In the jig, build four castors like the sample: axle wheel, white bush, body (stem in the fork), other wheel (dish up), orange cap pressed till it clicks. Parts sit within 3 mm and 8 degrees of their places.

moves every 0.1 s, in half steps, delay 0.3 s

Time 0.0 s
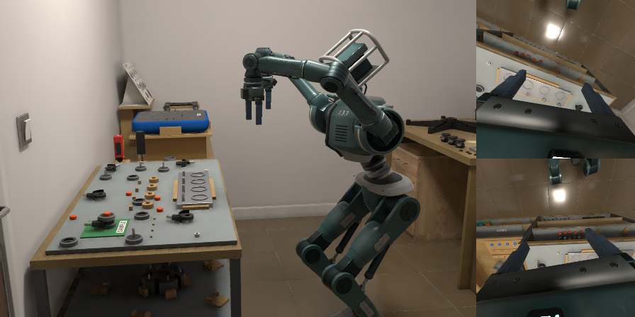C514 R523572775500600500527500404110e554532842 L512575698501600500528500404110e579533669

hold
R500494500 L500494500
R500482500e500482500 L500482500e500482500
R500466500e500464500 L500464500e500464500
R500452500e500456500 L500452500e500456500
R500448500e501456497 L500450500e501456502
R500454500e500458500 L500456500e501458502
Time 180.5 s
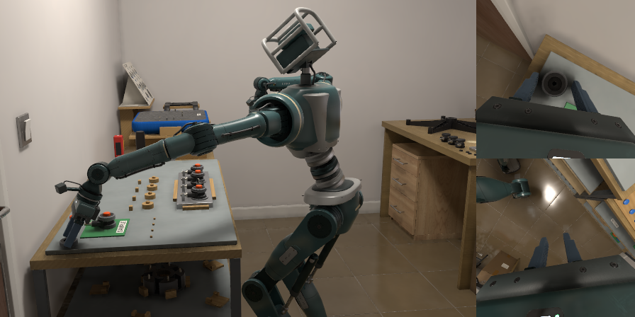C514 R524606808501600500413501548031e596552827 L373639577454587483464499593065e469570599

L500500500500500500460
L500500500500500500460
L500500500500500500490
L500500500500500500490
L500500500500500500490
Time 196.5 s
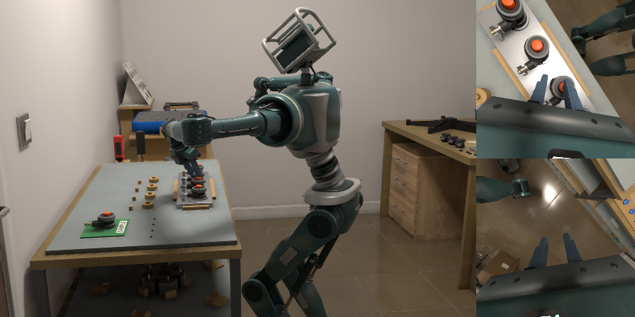C514 R524605808501600500413501548031e596552827 L456623693532587538577499436031e466565603

L504524505
L504532505
hold
hold
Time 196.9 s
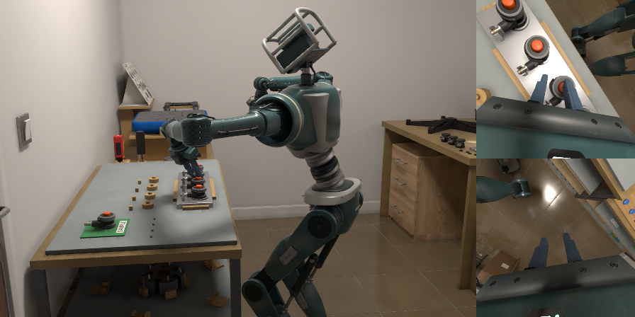C514 R524605808501600500412501548031e596551827 L457623693532587538577499436031e466565603

L502516499
L499506498
L499502498
hold
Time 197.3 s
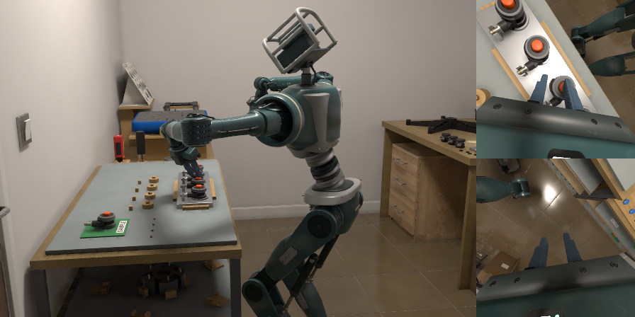C514 R524606808501600500413501548031e596552827 L457623693533587537577498436031e466566603

hold
hold
L500482500
L500456500500500500500
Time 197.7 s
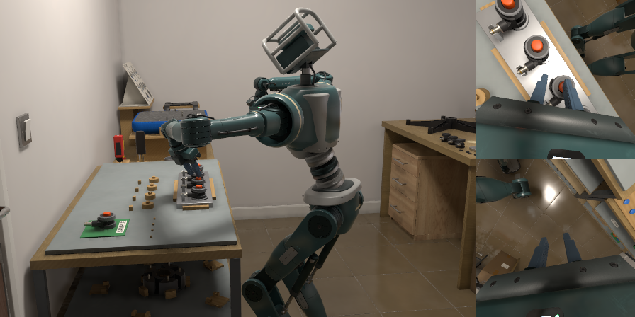C514 R524606808501600500413501548031e596552827 L457623693533587538577499436031e466566603

L500432500
L500420500
L500418500
L500424500e499474504
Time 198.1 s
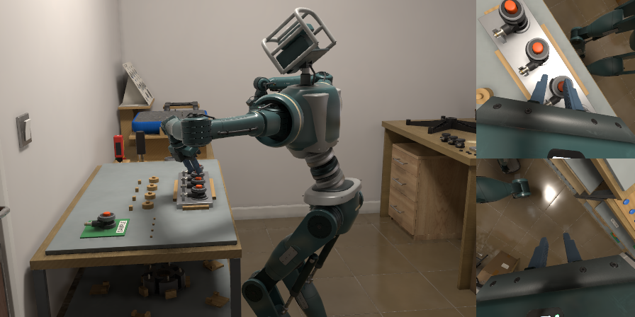C514 R524605808501600500413501548031e596552827 L457617693533587538577499436031e466564602

L500440500
L500460500
L500480500
hold
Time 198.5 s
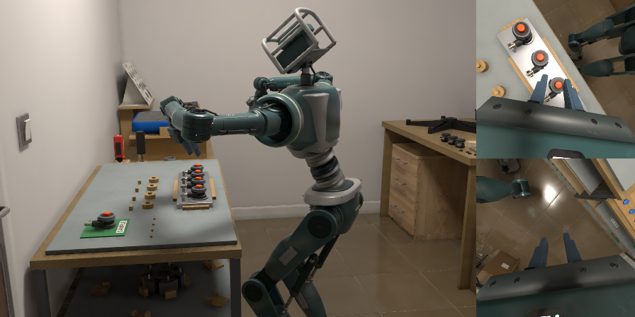C514 R524606808501600500413501548031e596552827 L456600693532587538577499436031e467559603

hold
hold
hold
hold
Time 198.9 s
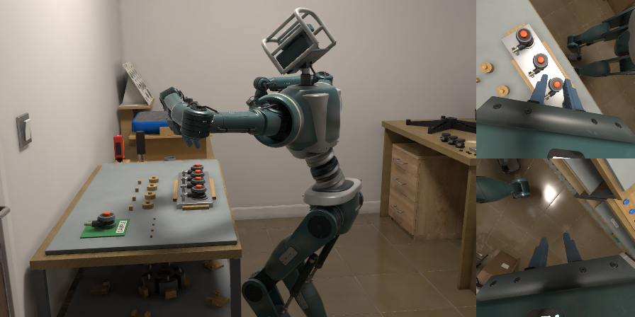C514 R524606808501600500413501548031e596552827 L457596692532587538577499436031e466559603

hold
hold
hold
hold
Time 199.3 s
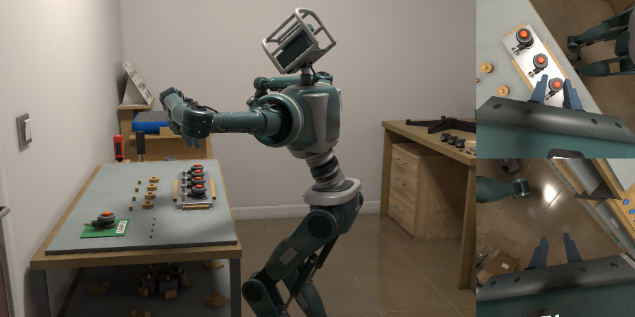C514 R524606808501600500413501548031e596552827 L457596693532587538577499436031e466559603

hold
hold
hold
hold
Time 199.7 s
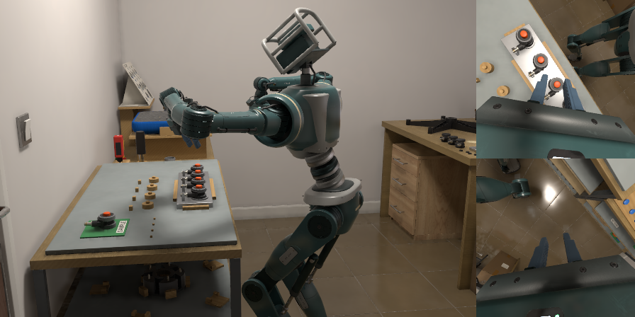C514 R524606808501600500413501548031e596552827 L457596693532587538577499436031e466559603

done
